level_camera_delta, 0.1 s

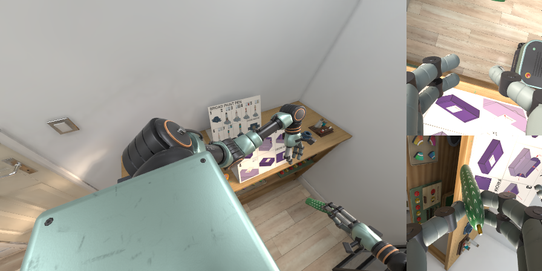R 516 628 141, -22 51 83, -44 -81 38, 13, tips 0 -16 145, 12 14 146, -12 13 146. L 430 562 345, 29 88 -39, -81 0 -59, 32, tips 0 25 146, 12 -24 147, -12 -24 146. Base. Head 66 49. Camera 823, 0 75 66, 100 0 0

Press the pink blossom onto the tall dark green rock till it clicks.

R512493491494509499487t500527485i500479491m500480490 L483474549508492497502t500501500i500499500m500499500 B500500500 E499500
